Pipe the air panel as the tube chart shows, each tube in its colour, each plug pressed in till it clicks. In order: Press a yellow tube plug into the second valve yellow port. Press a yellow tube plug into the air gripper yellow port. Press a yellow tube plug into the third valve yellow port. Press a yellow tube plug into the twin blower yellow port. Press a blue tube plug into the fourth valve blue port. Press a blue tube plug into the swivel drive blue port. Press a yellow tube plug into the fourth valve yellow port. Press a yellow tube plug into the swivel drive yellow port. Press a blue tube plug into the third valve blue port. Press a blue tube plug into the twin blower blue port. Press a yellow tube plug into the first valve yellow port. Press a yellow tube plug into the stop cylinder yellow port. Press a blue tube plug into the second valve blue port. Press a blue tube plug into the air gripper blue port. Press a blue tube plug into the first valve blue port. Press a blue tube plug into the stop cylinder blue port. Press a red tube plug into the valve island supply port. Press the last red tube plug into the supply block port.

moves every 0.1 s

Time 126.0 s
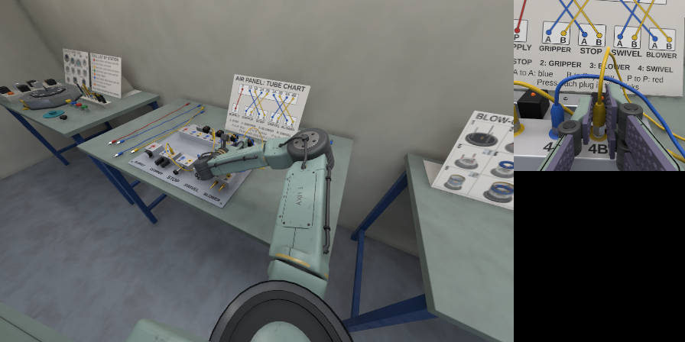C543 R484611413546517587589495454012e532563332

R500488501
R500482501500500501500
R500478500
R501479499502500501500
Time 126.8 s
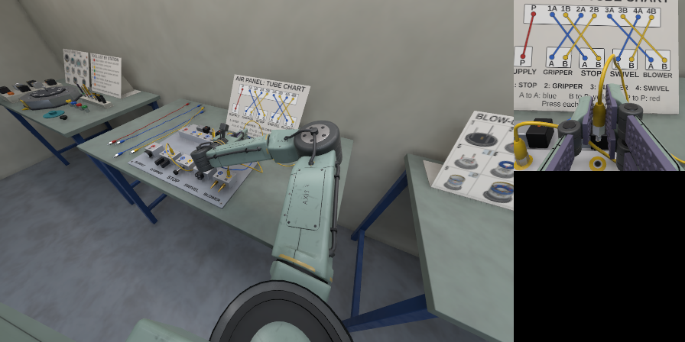C543 R484599414545515588589498455012e535557330

R500516500
R500516500
R499512500
R500506500
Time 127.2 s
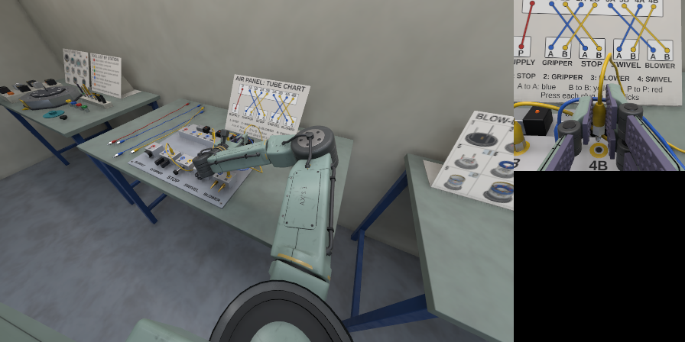C543 R484605413545514588589498455012e534561331

hold
hold
hold
hold
R500502500
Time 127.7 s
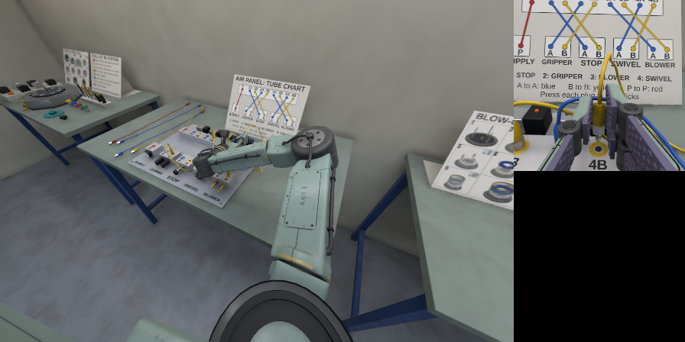C543 R484606413545515588589498455012e534561331

R500504499
R500506499e497500501
R500506500
R500506500
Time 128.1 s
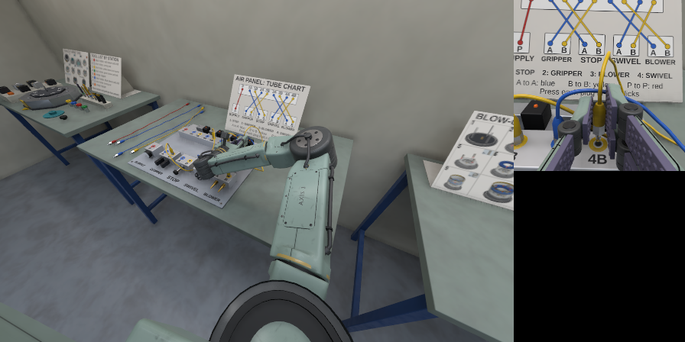C543 R484608413545514588589498455012e534561331

R500506500
R500506500
R500506500
R500507500
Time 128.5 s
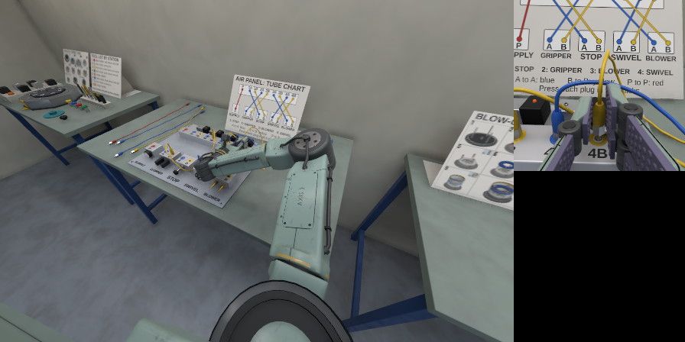C543 R484610413545514588589498455012e533563332

R500508501
R500508501
R500510501
R500512501
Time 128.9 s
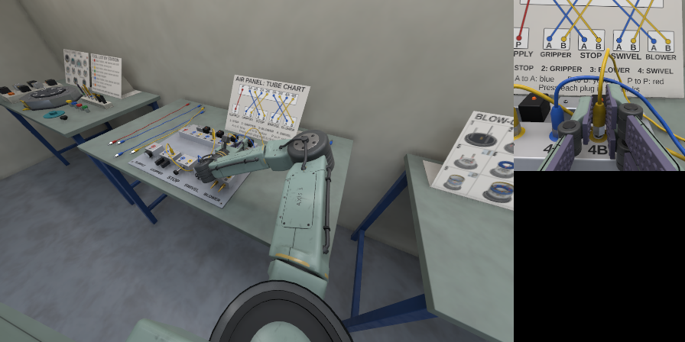C543 R484611413545513588589498455012e533564332

R500513501
R500515501
R500517501
R500500501498500501500
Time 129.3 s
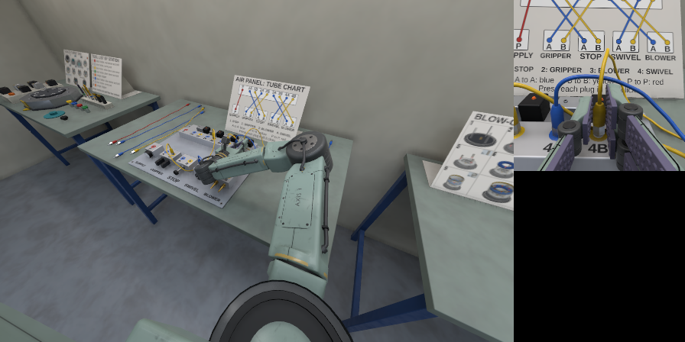C543 R484612414546511588589499454012e532565333

hold
hold
hold
R500501501
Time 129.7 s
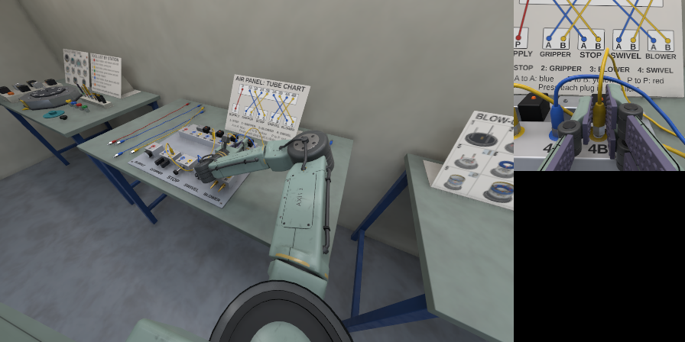C543 R484611413546513588589498454012e533564332

hold
R500498501499500500500
R500494501
R500491499499500501500
R498490496
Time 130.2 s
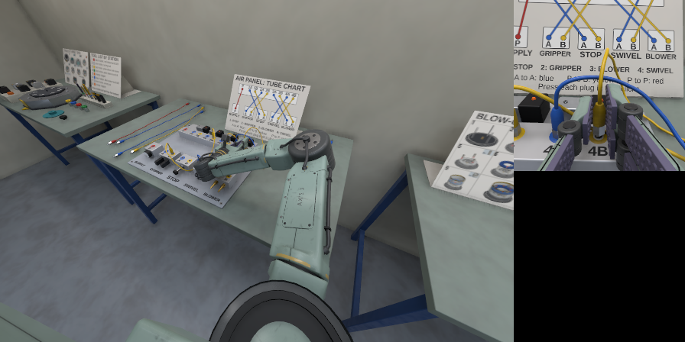C543 R484610413545515588589498454012e533563331

R496491492
R495497489
hold
R502501503
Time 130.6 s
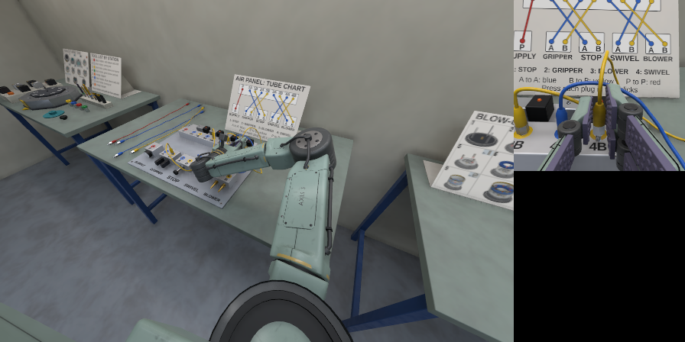C543 R482608410545515588589498454012e533562331

R504501509
R505501509
R503500506
hold
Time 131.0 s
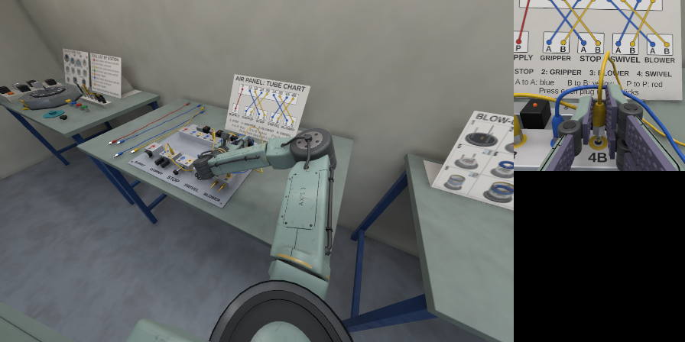C543 R484608413545515588589498454012e534562331

hold
hold
hold
R500500500502500498500
R500500500503500497500
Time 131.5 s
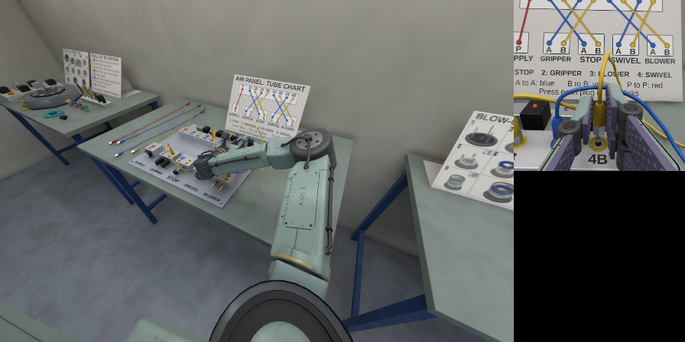C543 R484608413546513588589498454012e534562331

R500502500503500498500
R500504500
R500506499
R499506500
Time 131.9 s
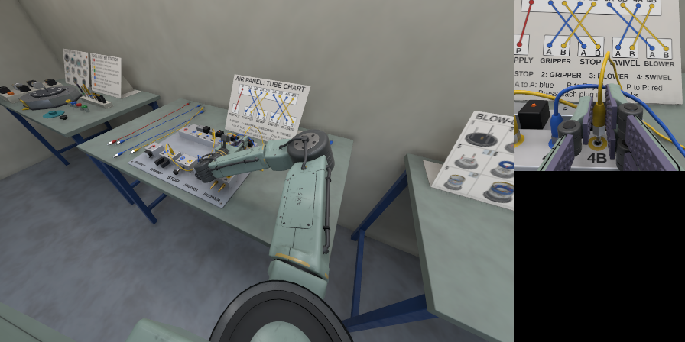C543 R484609413546510588589498454012e533564332

R499507500
R500510500
R500512500
R500514501
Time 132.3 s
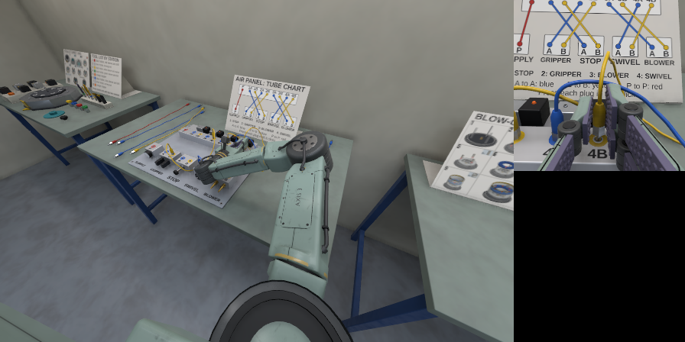C543 R484611413546509588589498454012e532565332

R500511501
R500512501
R500514501
R501515501
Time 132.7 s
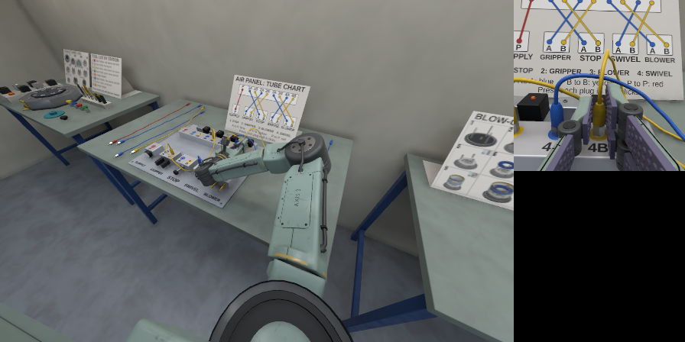C543 R484612414546508588589498454012e532566333

R501515501
R500501501499500500500
R500500501497500501500
hold
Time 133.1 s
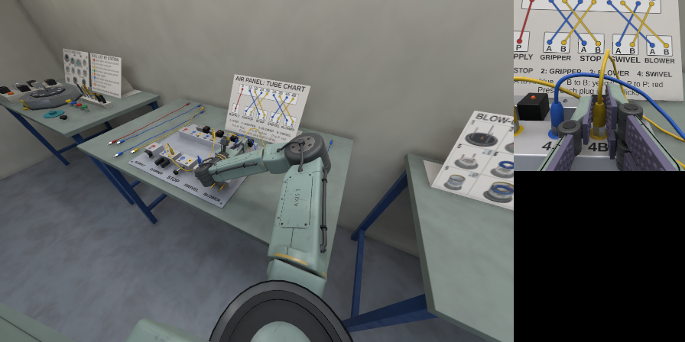C543 R484612413546508588589498454012e532566332

hold
R500501501500500500500
hold
R501500501499500501500
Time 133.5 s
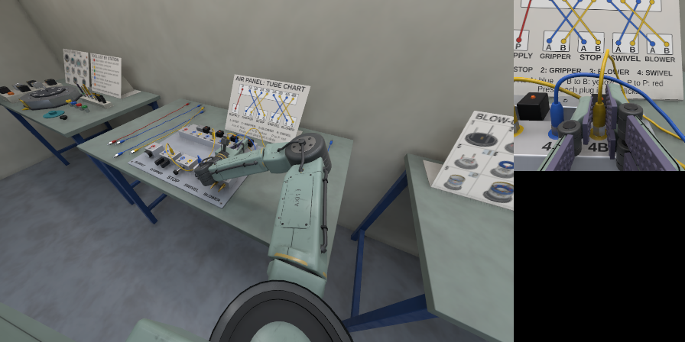C543 R484612413546509588589498454012e532566332

R501498501
R501497500
hold
R500497500500500500500
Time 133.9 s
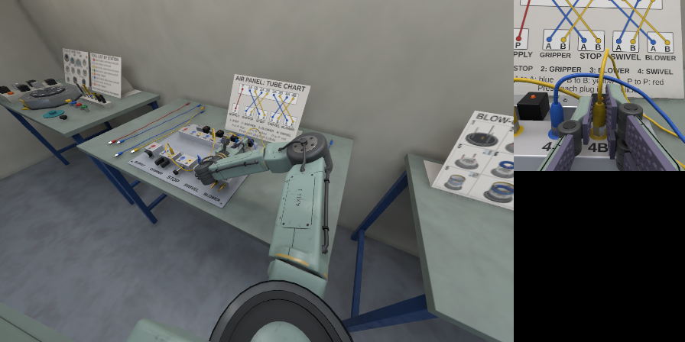C543 R484612413546510588589498454012e533566332

hold
hold
R500498500
R500500500500500500514
R500500500500500500509
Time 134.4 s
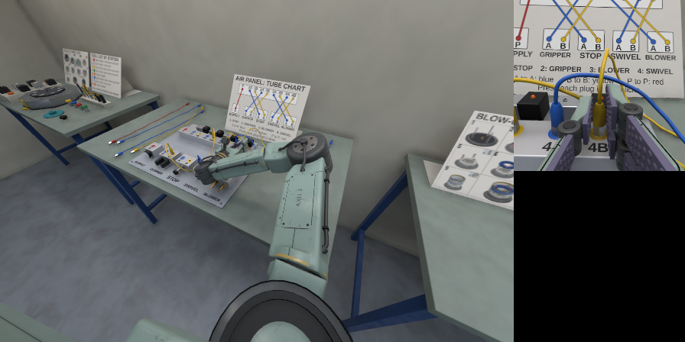C543 R484612413546511588589498454013e533566332

hold
hold
hold
R499500498
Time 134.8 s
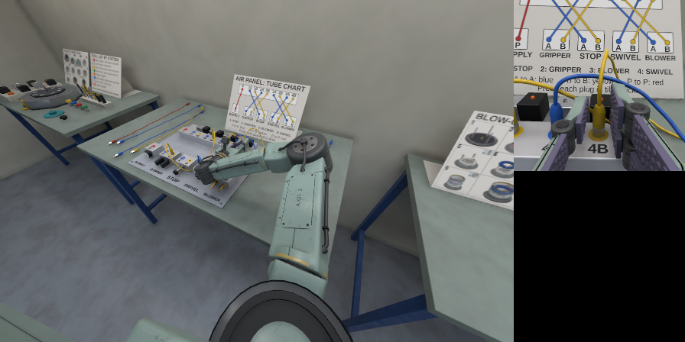C543 R484612413546511588589498454021e533566332

R498498495
R496494491498500501500
R494490488495500503500
R491485484489500506500
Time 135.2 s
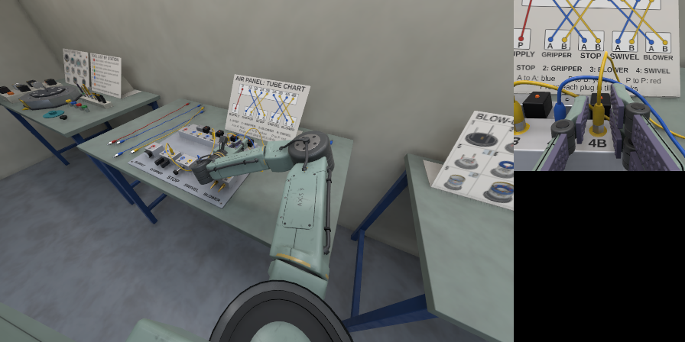C543 R482609410545515588589498454021e534564331

R490481481484501510505
R490476481483503516500
R491472483485506522500
R495468486491512529500e510497496
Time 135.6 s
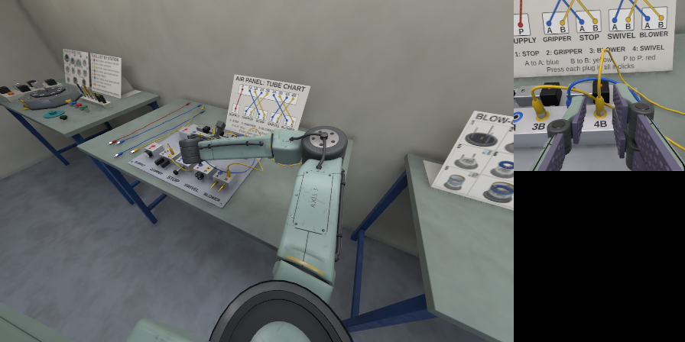C543 R478599402542544580587507451026e539560329

R500464488496519536500e509489494
R510468491501524539500e514485490
R520475494504529540500e520491488
R531487497505531538500e526496486
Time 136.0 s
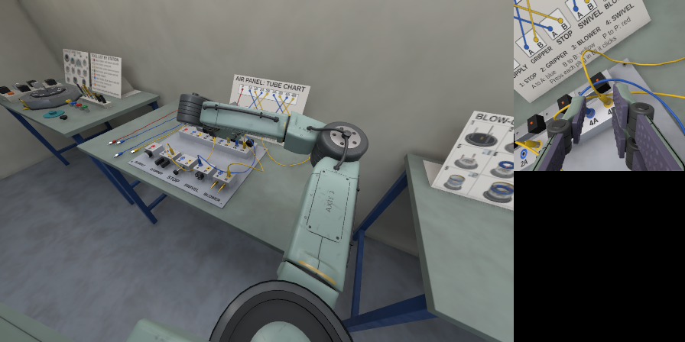C543 R482586397534566566549548427026e545555325

R539496499504532534500e530503484
R546500499503535534500e533502480
R549504499502537534500e532508481
R549505499502538532500e529517483
